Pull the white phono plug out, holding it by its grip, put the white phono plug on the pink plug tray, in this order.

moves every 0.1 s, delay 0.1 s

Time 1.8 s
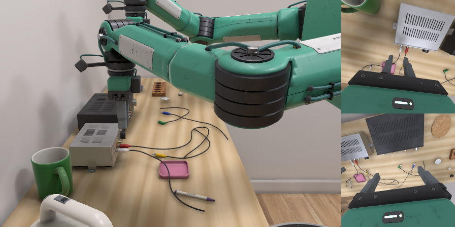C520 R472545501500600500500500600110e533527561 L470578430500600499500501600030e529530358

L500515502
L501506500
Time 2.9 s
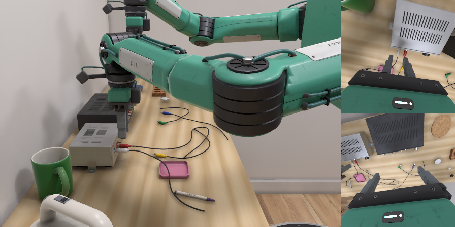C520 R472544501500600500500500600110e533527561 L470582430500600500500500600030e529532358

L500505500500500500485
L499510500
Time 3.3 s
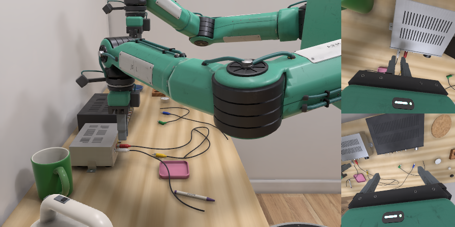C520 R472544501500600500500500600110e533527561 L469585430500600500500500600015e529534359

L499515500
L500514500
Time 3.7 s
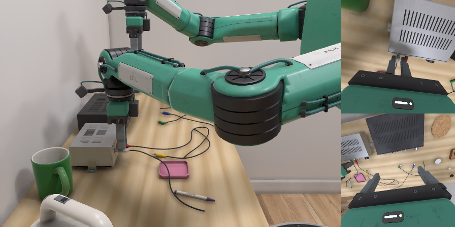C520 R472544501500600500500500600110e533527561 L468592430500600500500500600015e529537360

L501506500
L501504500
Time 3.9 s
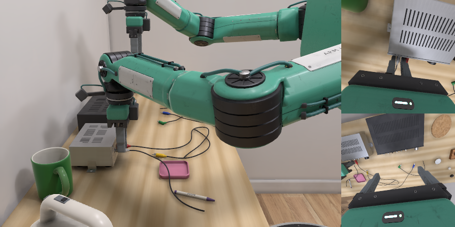C520 R472544501500600500500500600110e533527561 L468593430500600500500500600015e529538360

hold
hold
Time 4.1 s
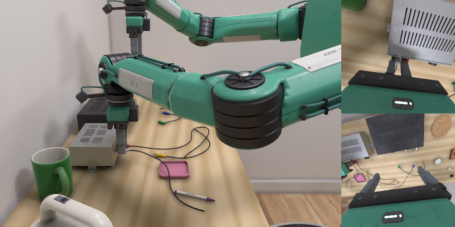C520 R472544501500600500500500600110e533527561 L468594430500600500500500600015e529538360

L501499500500500500485
hold
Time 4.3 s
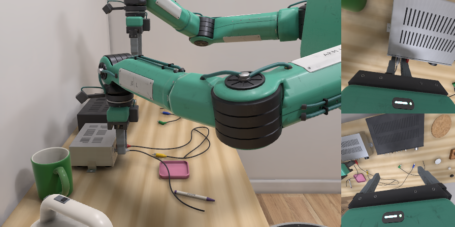C520 R472544501500600500500500600110e533527561 L468594430500600500500500600012e529538360

hold
hold
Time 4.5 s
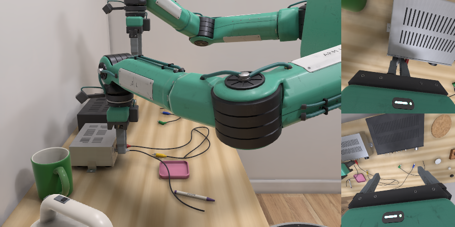C520 R472544501500600500500500600110e533527561 L468594430500600500500500600010e529538360

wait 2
L503499500
L505499500
L507499500
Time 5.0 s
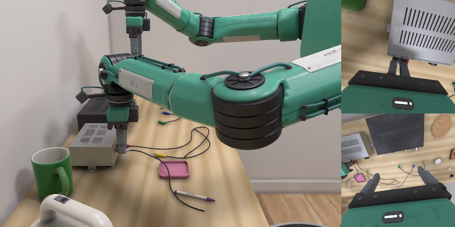C520 R472545501500600500500500600110e533527561 L468594430499600500500500600010e530538360

L510499500e501500498
L512499500e501498497
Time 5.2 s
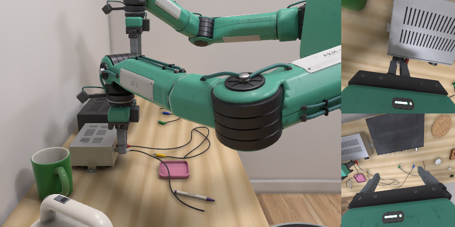C520 R472545501500600500500500600110e533527561 L469594430499600500500500600010e530538359

L513499500
L509499500
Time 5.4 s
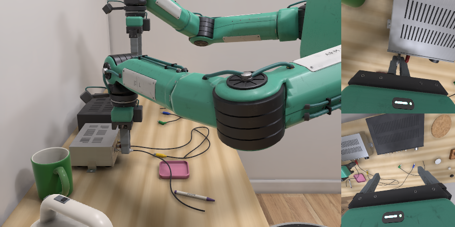C520 R473544500500600500500500600110e533527561 L472594430500600500500500600010e530538358

L506500500
hold
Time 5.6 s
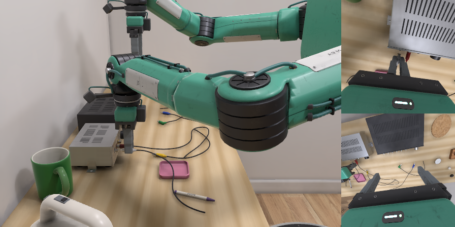C520 R472544501500600500500500600110e533527561 L473594430500600500500500600010e531538357

L502499499
hold
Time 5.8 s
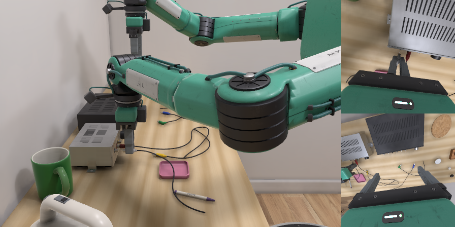C520 R472545501500600500500500600110e533527561 L473594430500600500500500600010e531538357

hold
L503489499500505500500
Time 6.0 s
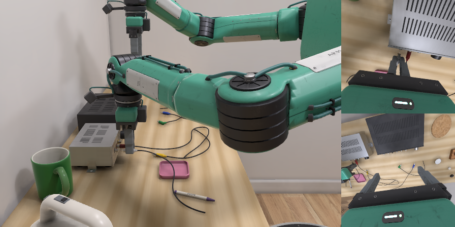C520 R472544501500600500500500600110e533527561 L474594430500600500500500600010e531538357

L504478499500511500500
L505469498500515501500
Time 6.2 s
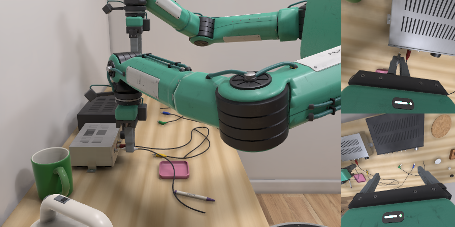C520 R472545501500600500500500600110e533527561 L474590430500600500508500600010e531536356

R502499500 L507466498500518500500
L508464498500519500500
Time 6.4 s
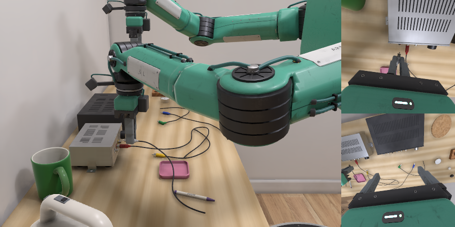C520 R472544501500600500500500600110e533527561 L475583429500600500520500598010e530533355

L508465497500519500500
L511466496500518500500
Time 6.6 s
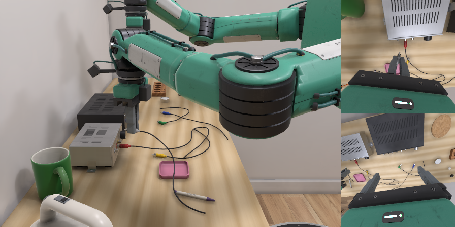C520 R472545501500600500500500600110e533527561 L477576429499600500534500594010e530530353

L516469494500518500500
L523475493500518500500e505487486
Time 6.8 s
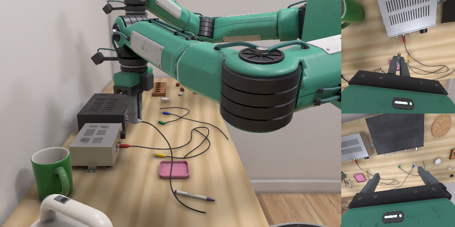C520 R472545501500600500500500600110e533527561 L480569428499600501546500589010e531527351

L527481490500519500500
L531491489500519500500
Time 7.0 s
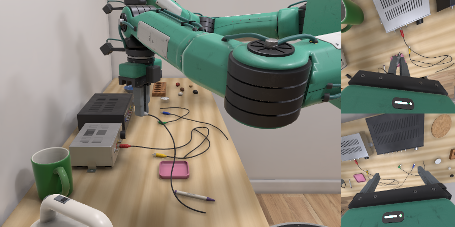C520 R472544501500600500500500600110e533527561 L487564425499600501561500579010e533524347

L532500489499518499500
L530511490499518499500
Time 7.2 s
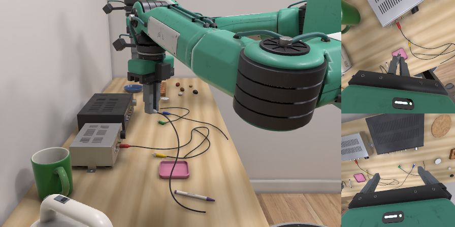C520 R473544501500600500500500600110e533527561 L492565424499600500568500573010e535525343

L526519491500519500500
L519527494500519500500
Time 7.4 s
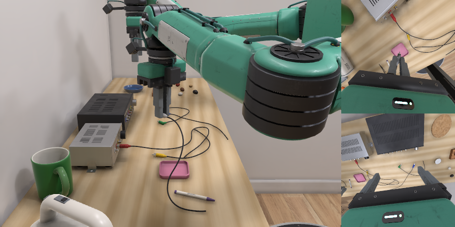C520 R472545501500600500500500600110e533527561 L497569422499600500578500563010e538527339

L512531496500518500500
L507534498500518500500
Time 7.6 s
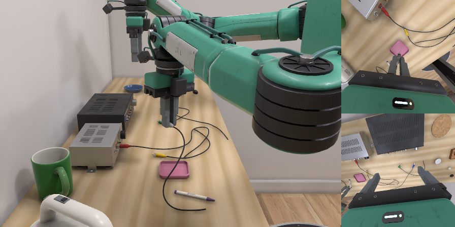C520 R472544500500600500500500600110e533527561 L500575421500600501586500552010e539530337

L505535498500517500500
L504536499500512500500e503513500
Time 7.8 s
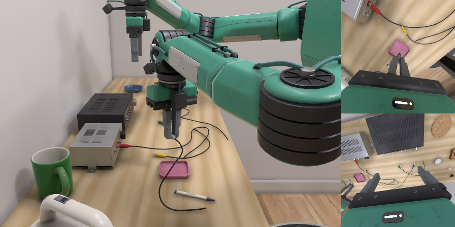C520 R472545501500600500500500600110e533527561 L501583421500600501592500540010e541534336

L504537499500507500500
L504531500
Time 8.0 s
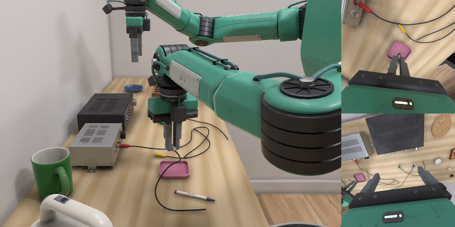C520 R472545500500600500500500600110e533527561 L502591420500600501594500535010e541536336

L503523500
L502512500
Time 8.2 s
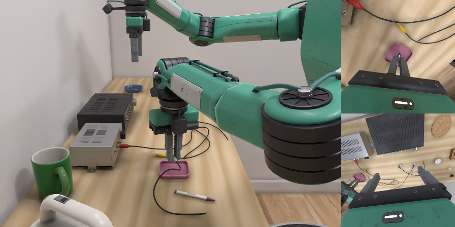C520 R472545500500600500500500600110e533527561 L502596420500600501594500534010e542539336

hold
hold
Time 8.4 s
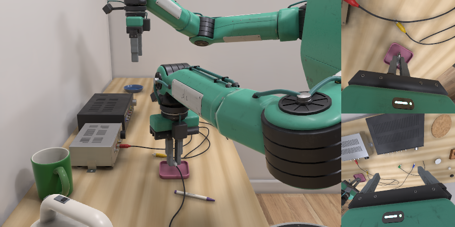C520 R472544500500600500500500600110e533527561 L502598420500600501594500534010e542540336

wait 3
L500499501
hold
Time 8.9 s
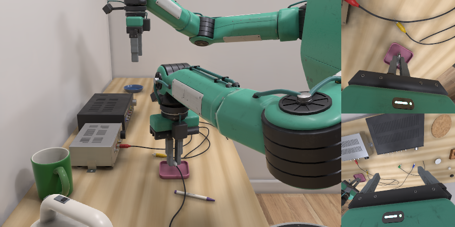C520 R472544500500600500500500600110e533527561 L502598420500600501594500535010e542540336

hold
hold
L501502499499500501500
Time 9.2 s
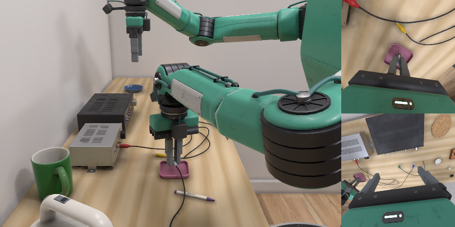C520 R472545501500600500500500600110e533527561 L502597420500600501594500535010e542540336

L502505499
L502507499499500500500
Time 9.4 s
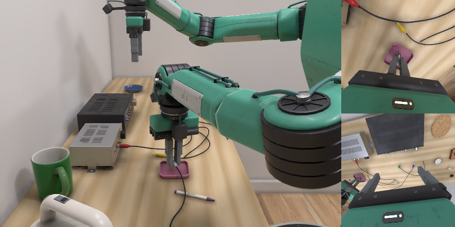C520 R472545501500600500500500600110e533527561 L502599420499600500594501535010e542540336

L501506499
L501504500
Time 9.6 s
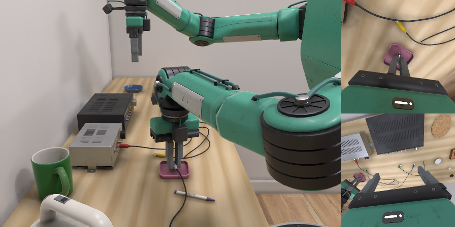C520 R472545501500600500500500600110e533527561 L502600420500600500594500535010e542541337

L501502500
L501501500
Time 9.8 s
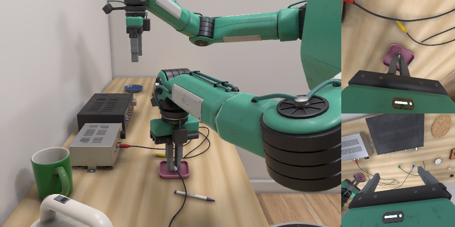C520 R472545501500600500500500600110e533527561 L502601420500600499594500534010e542541337

hold
hold
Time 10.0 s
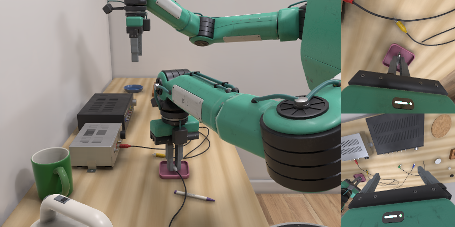C520 R472544500500600500500500600110e533527561 L502601420500600499594500535010e542541337

hold
L501499500500500500510
hold
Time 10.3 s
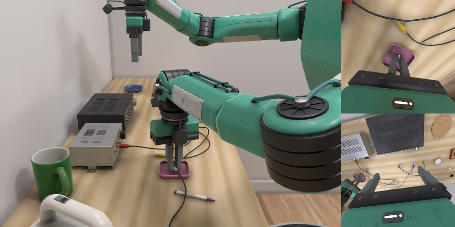C520 R472545500500600500500500600110e533527561 L502601420500600499594500535013e542541337

hold
hold
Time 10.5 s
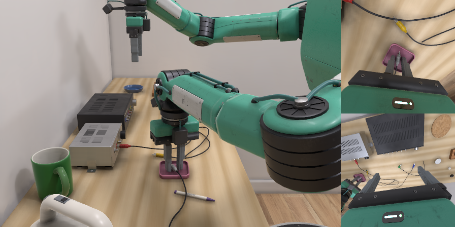C520 R472545500500600500500500600110e533527561 L502601420500600499594500535020e542541337

L500497501
L501494501
